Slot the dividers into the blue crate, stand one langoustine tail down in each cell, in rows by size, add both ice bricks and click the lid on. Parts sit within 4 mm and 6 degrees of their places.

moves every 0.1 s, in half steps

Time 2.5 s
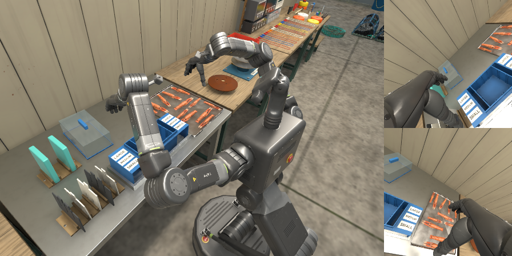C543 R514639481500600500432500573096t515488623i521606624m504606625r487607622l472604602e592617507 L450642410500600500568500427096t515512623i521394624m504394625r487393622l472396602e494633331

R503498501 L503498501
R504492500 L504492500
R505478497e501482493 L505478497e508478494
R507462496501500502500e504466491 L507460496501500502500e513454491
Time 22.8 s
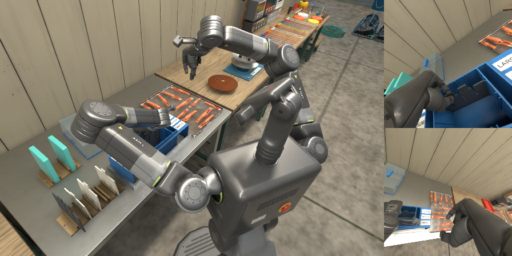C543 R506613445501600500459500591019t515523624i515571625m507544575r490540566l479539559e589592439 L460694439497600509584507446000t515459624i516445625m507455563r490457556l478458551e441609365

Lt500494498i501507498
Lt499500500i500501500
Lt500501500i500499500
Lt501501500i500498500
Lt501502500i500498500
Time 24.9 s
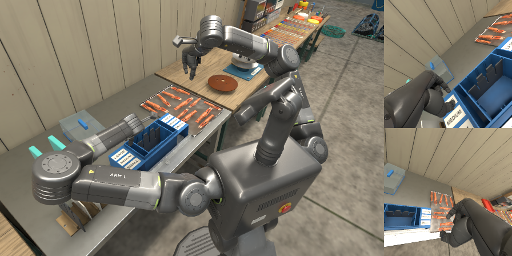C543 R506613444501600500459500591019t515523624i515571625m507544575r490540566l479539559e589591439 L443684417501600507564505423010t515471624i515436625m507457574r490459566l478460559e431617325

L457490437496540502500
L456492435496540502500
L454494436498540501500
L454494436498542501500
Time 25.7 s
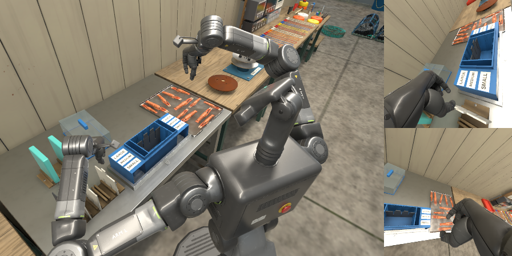C543 R506613444501600500459500591019t515523624i515571625m507544575r490540566l479539559e589592439 L424681390503600504512504401010t515471624i515436625m507457574r490459566l478460559e439662295

L453490439497540504500
L455492438496540502500
L455492438496540502500
L455492438497540504500
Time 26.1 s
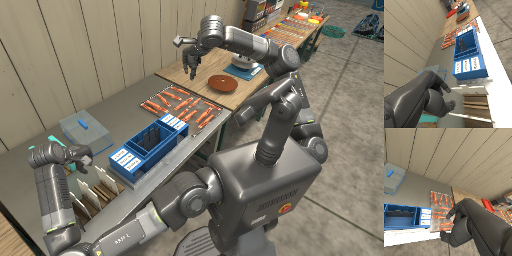C543 R506613444501600500459500591019t515523624i515571625m507544575r490540566l479539559e589592439 L416680379503600502487503401010t515471624i515436625m507457574r490459566l478460559e441666293

L454492436497540504500
L454492436499542503500
L454492436499542503500
L452494437497540504500
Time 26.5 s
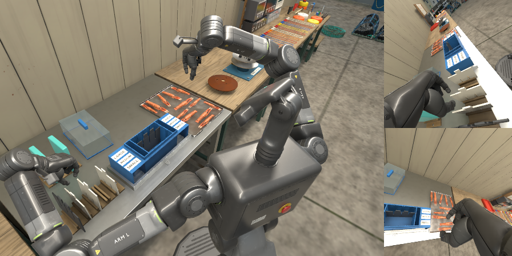C543 R506613444501600500459500591019t515523624i515571625m507544575r490540566l479539559e589592439 L406679366502600502460502409010t515471624i515436625m507457574r490459566l478460559e440664295

L449500432497538504500
L458512440497530504500
L473528460498518501500
L488532481498508501500e502496495
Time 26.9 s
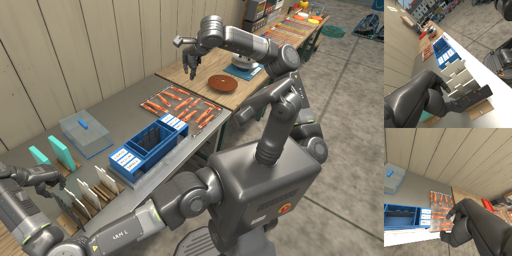C543 R506613444501600500459500591019t515523624i515571625m507544575r490540566l479539559e589592439 L397683353501600501441501419010t515471624i515436625m507457574r490459566l478460559e438660296

hold
hold
hold
hold
hold
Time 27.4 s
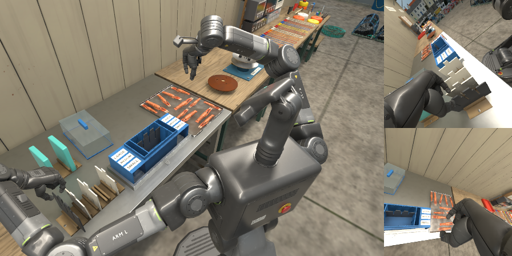C543 R506613444501600500459500591019t515523624i515571625m507544575r490540566l479539559e589592439 L397684353500600500440500420010t515471624i515436625m507457574r490459566l478460559e438660295

L501500502
hold
hold
hold
L503516501
